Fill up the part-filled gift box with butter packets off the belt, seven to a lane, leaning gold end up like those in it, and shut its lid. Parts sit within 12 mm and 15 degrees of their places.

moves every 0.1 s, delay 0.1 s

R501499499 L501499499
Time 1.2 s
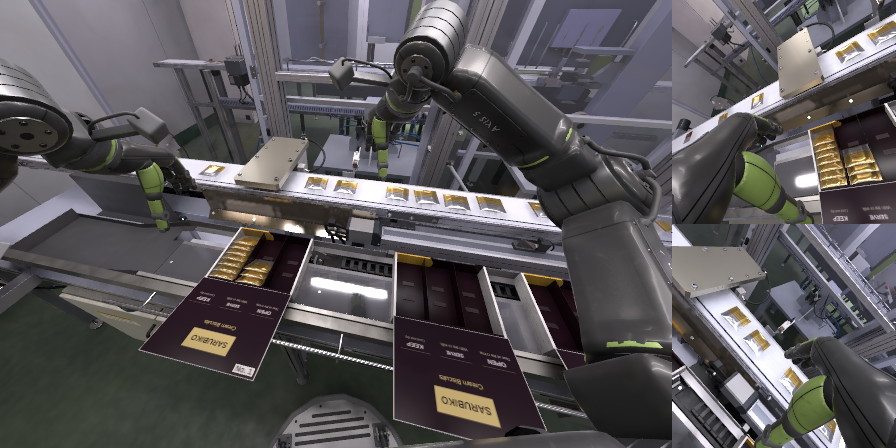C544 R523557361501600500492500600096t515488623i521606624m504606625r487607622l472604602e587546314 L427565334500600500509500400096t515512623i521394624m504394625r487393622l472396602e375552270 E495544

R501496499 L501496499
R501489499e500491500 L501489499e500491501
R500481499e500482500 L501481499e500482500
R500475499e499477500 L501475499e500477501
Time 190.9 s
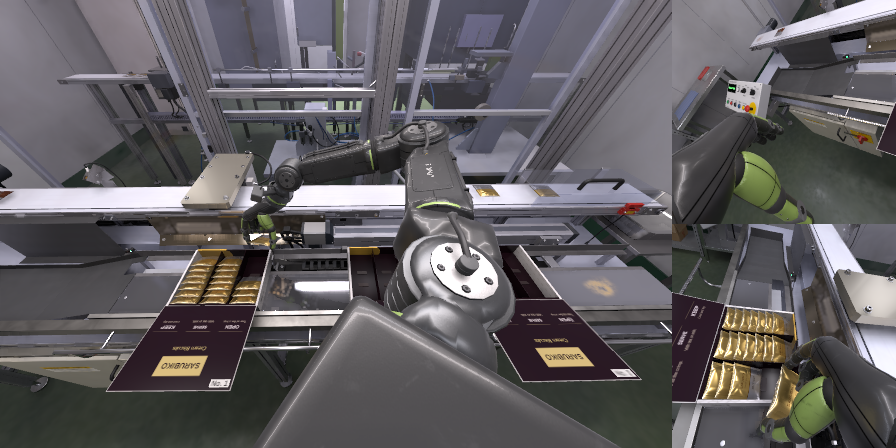C545 R446620353498591459405512530044t515506624i515586625m506543568r490542561l479540555e541553359 L376566240500600500583500444096t515512623i521394624m504394625r487393622l472396602e392556161 E444545

R485534485477486509500
R494531490478491509500
R499524493482494507500
R501512496490497504500
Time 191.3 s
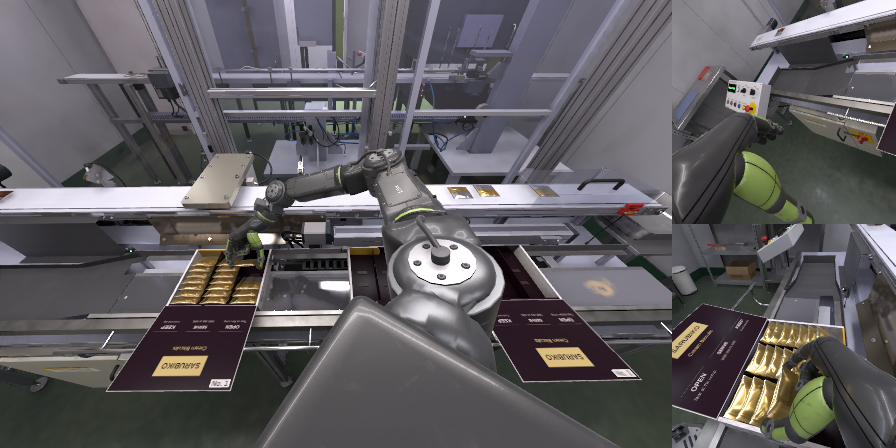C545 R437633345500575434400504504044t515506624i515586625m506543568r490542561l479540555e527568358 L376566240500600500583500444096t515512623i521394624m504394625r487393622l472396602e392556160 E444545

R501503498
hold
hold
hold
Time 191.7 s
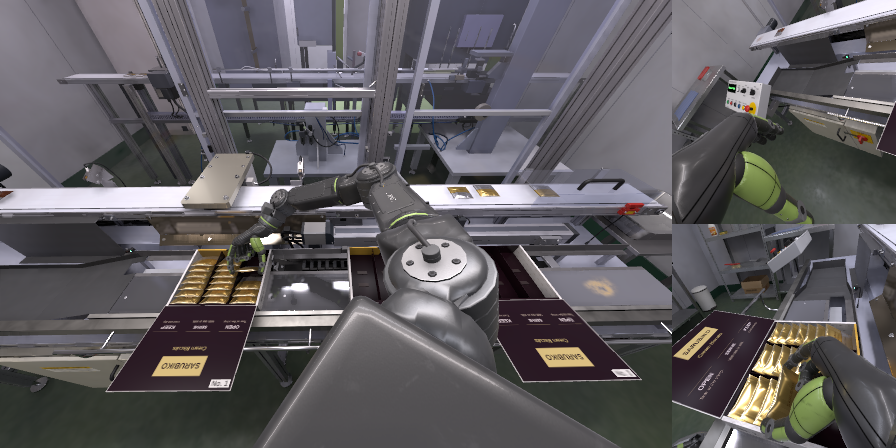C545 R437636344499569428400501501044t515506624i515586625m506543568r490542561l479540555e525574357 L376566240500600500583500444096t515512623i521394624m504394625r487393622l472396602e392556161 E444545

hold
R502499500
R502499500
R501499500500500499500
hold
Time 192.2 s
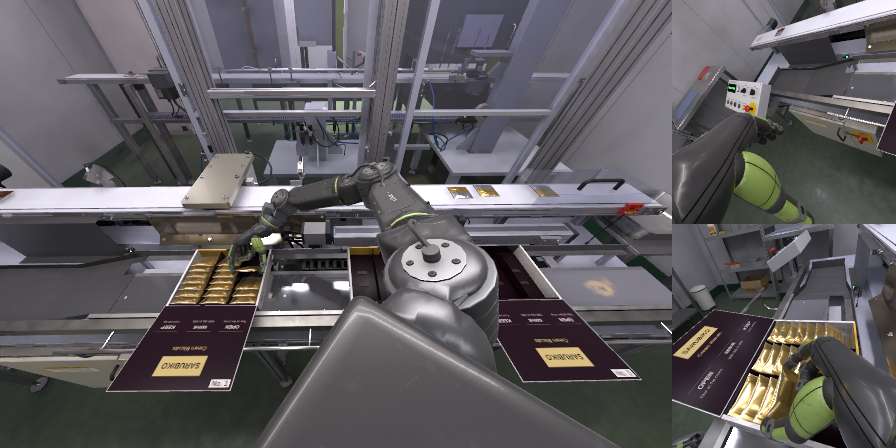C545 R438636345499569428400501502044t515506624i515586625m506543568r490542561l479540555e525573357 L376566240500600500583500444096t515512623i521394624m504394625r487393622l472396602e392556161 E444545

hold
R501500499
R501505499501500501500e500508498
R500510500e500512496
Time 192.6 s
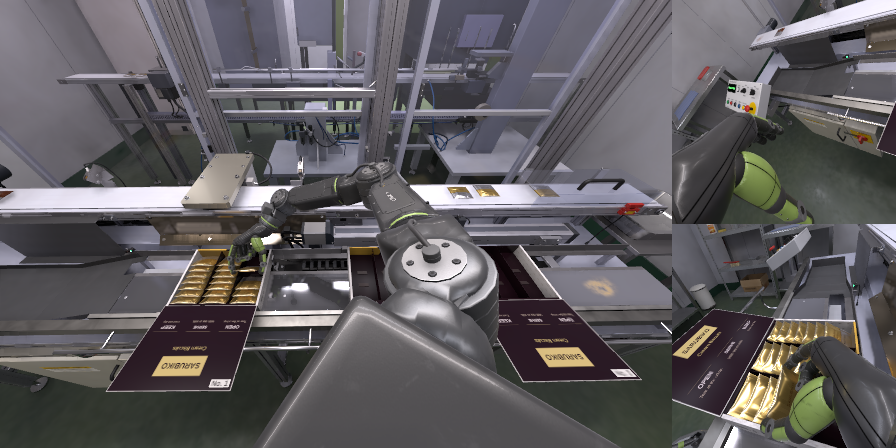C545 R438636345500569428400502502044t515506624i515586625m506543568r490542561l479540555e525573357 L376566240500600500583500444096t515512623i521394624m504394625r487393622l472396602e392556161 E444545

R500512500e497512496
R500510500e496509497
R501507499e498508497
R501504499t499504500i500496500e500506498
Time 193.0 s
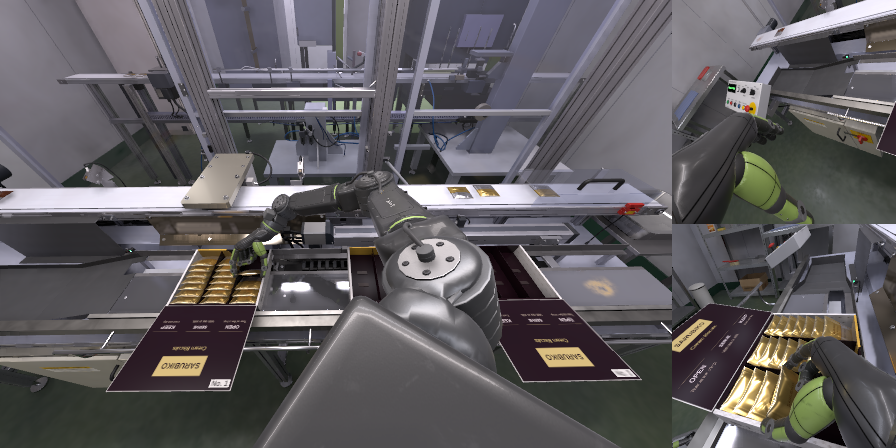C545 R437641345500570428400501502044t515506624i515586625m506543568r490542561l479540555e524578356 L376566240500600500583500444096t515512623i521394624m504394625r487393622l472396602e392556161 E444545

Rt500501500i500499500
Rt500499500i500501500
Rt500497500i500503500
Rt500495500i500505500
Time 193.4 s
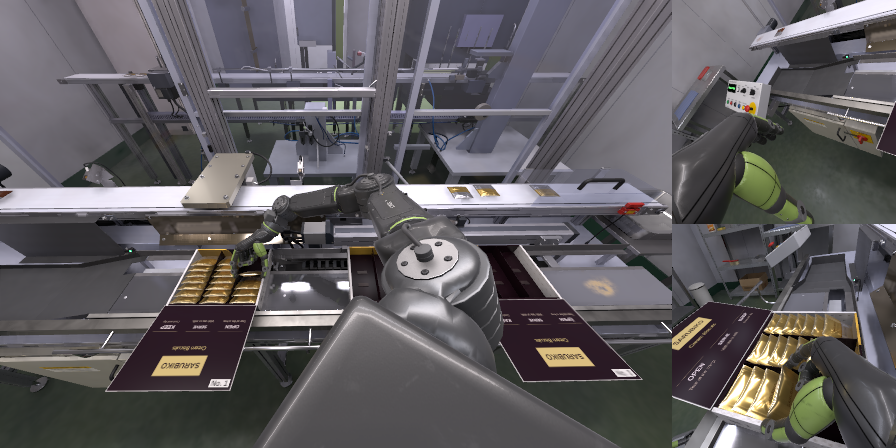C545 R437642345500570428400501502046t515504624i515587625m506543568r490542561l479540555e524579356 L376566240500600500583500444096t515512623i521394624m504394625r487393622l472396602e392555161 E444545

Rt500495500i500506500m500500503r500500502l500500502
Rt500498500i500504500m500500504r500498503l500499503
Rm500500504r500498503
R500498500m500500503r500499503l500499502
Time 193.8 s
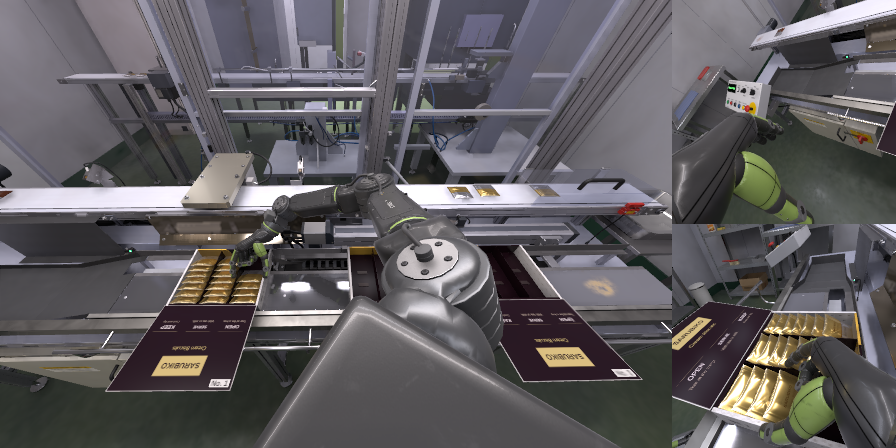C545 R437642345500570429400501502053t515500624i515593625m506543571r490540563l479539557e524579356 L376566240500600500583500444096t515512623i521394624m504394625r487393622l472396602e392555161 E444545

R500493500l500500502
R501486500502501500500
R501477505513502498500m500500501r500500501
R500470509523503496500
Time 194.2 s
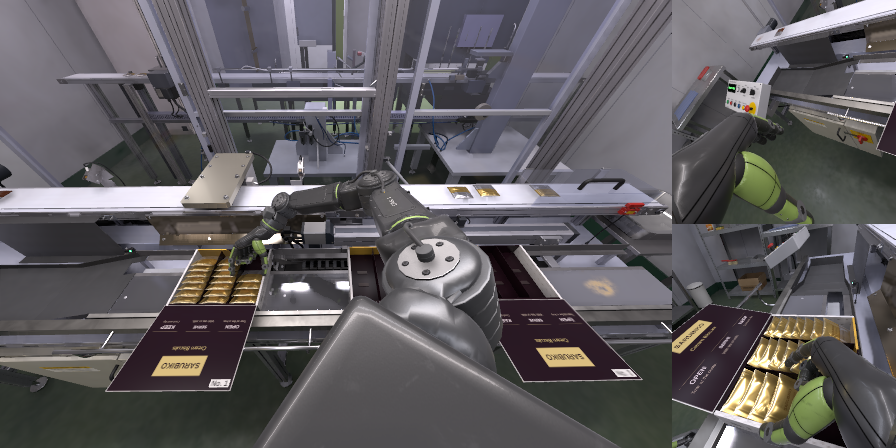C545 R438639345500572431400502503053t515501624i515593625m506543574r490540565l479539559e526578356 L376566240500600500583499444096t515512623i521394624m504394625r487393622l472396602e392555161 E444545

R500471512522505496500
R500477512517507497500
R500487508509505498500
hold
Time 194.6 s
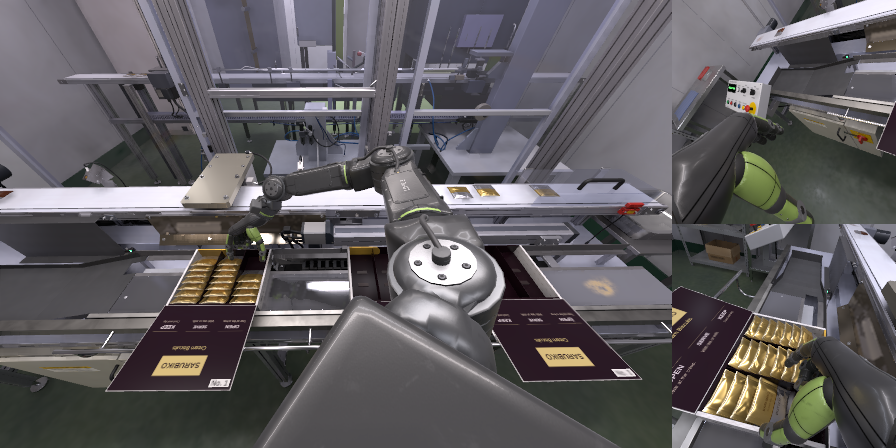C545 R437629352499589454401505512053t515501624i515593625m506543574r490540566l479539559e532565359 L376566240500600500583500444096t515512623i521394624m504394625r487393622l472396602e392555161 E444545

hold
hold
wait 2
R501498499
R501498498
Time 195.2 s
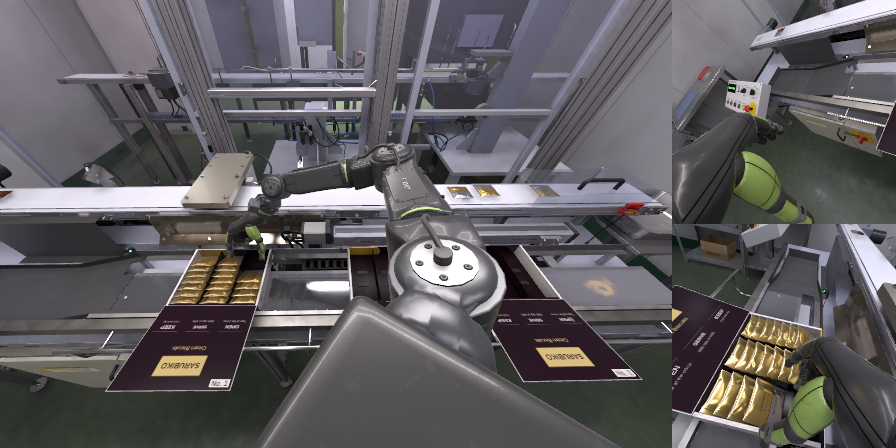C545 R437628352500589455401506512053t515501624i515593625m506543574r490540566l479539559e532564359 L376566240500600500583500444096t515512623i521394624m504394625r487393622l472396602e392555161 E444545

hold
hold
hold
R500491504502506497500t500514500i500488500
R502483509505514493500
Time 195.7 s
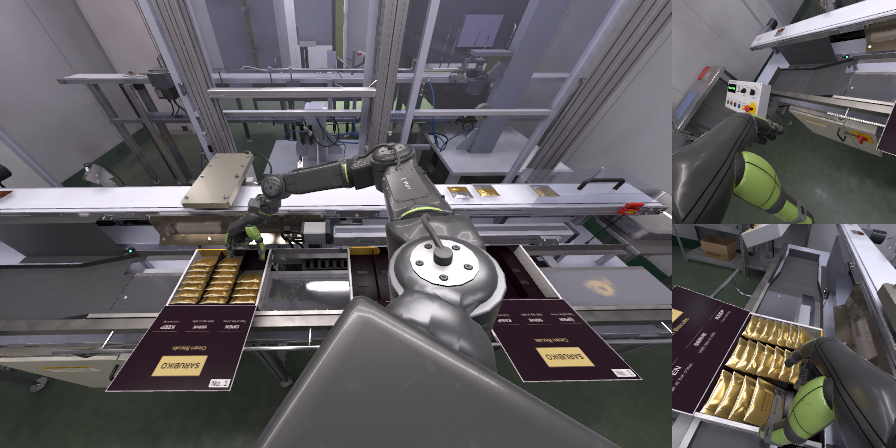C545 R437628351500589455401506512053t515501624i515593625m506543574r490540566l479539559e532563359 L376566240500600500583500444096t515512623i521394624m504394625r487393622l472396602e392555161 E444545

R512475514507523490500t500513500i500488500
R525472518508528488500t500503500i500497500m500500499
R540475520507528490500t500504500i500496500m500500497r500501498l500500498
R552482518506525493500t500499500i500498500m500501500r500501500l501500500
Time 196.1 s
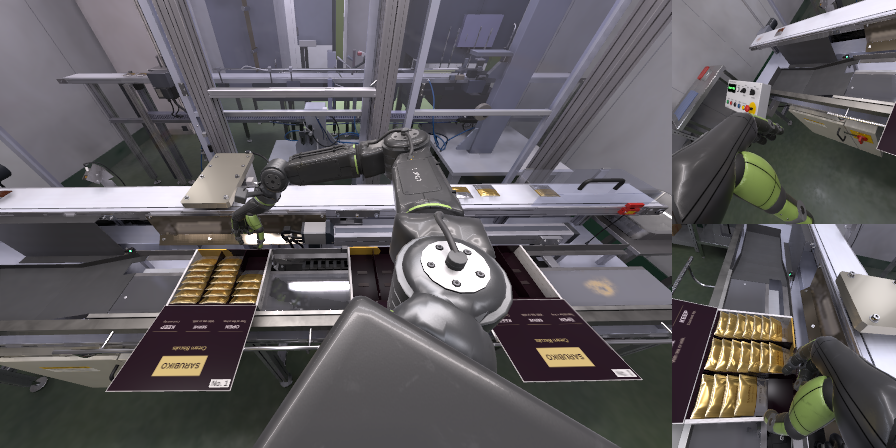C545 R443619358500593463411516542032t515515624i515580625m506543574r490540566l479539559e539555359 L376566240500600500583500444096t515512623i521394624m504394625r487393622l472396602e392555161 E444545

R557485517506523494500t500503500i500495500m500500499r500500499l500500499
R558486517506522494500t500501500i500498500m500500502r500500501l500500501
R558486516505522493500t500501500i500501500
R557486516505522493500t500499500i500502500
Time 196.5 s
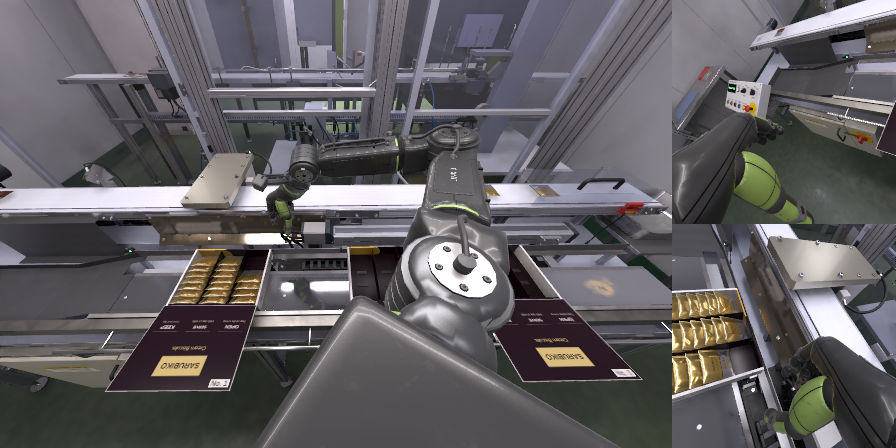C545 R465613366497596473433518572028t515517624i515576625m506544573r490540565l479539559e559553353 L376566240500600500583500444096t515512623i521394624m504394625r487393622l472396602e391555161 E444545

R557486516505521493500
R558486516505521494500
R558486516505522494500e531505475
R559487517505524494500e528507475
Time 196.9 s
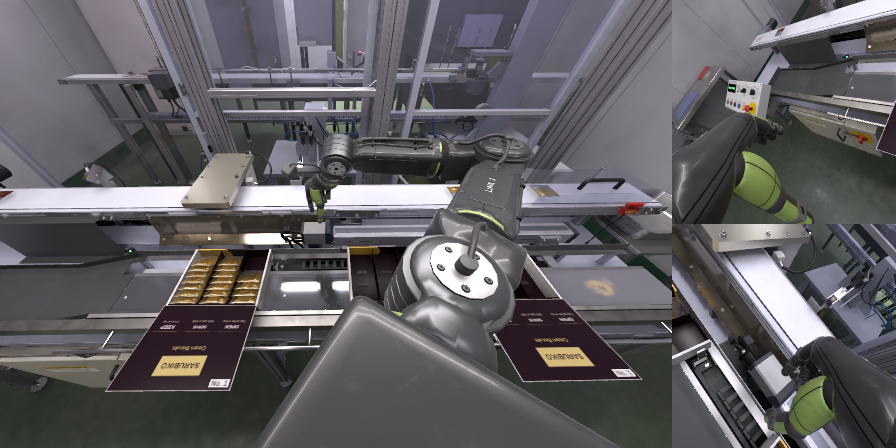C545 R490607373497598481462516591030t515516624i515578625m506543574r490541566l478539559e576553344 L376566240500600500583500444096t515512623i521394624m504394625r487393622l472396602e391555161 E444545

R559491518506526496500e526508474
R558494519506528498500
R558497520506529499500
R558497521507530500500
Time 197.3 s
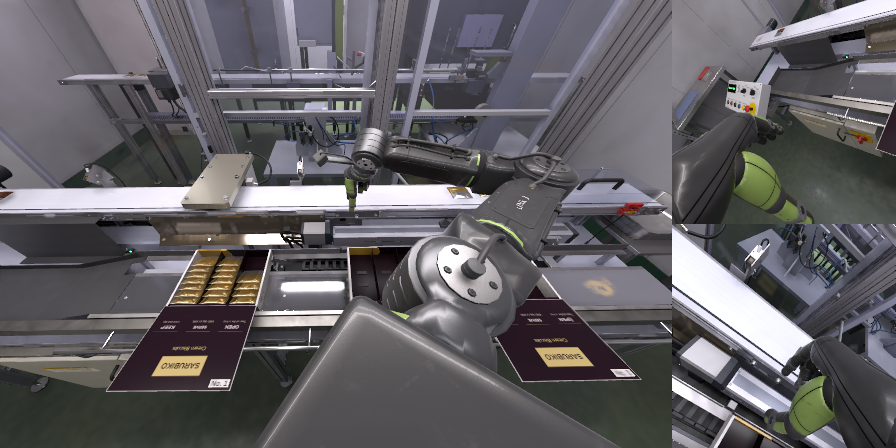C545 R515604381497600491500509600030t515516624i515578625m506543574r490541566l478539559e587557332 L376566240500600500583500444096t515512623i521394624m504394625r487393622l472396602e391556161 E444545

R557497520507531500500
R557497520507530501500e510506483
R557497520507530501500
R556497520507531501500
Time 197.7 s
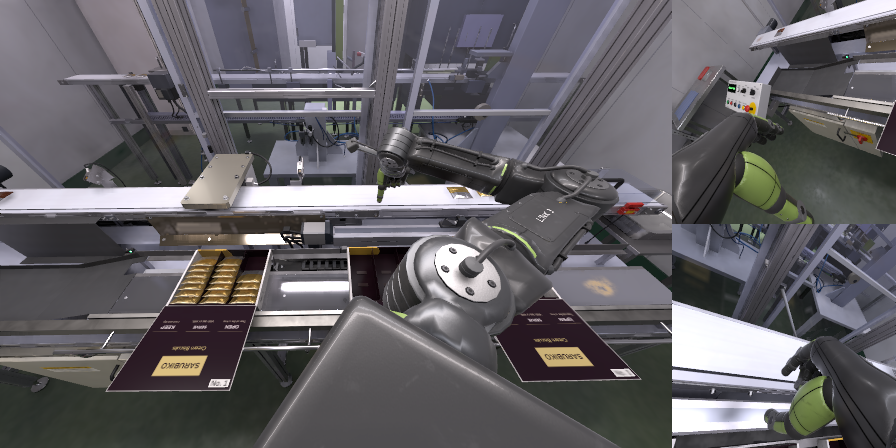C545 R540603391494600503544500590030t515516624i515578625m506543574r490541566l478539559e594558323 L376566240500600500583500444096t515512623i521394624m504394625r487393622l472396602e391556161 E444545

R556497520507531500500
R554497520507529500500
R543497516506524500500e500503500
R530498511504517500500
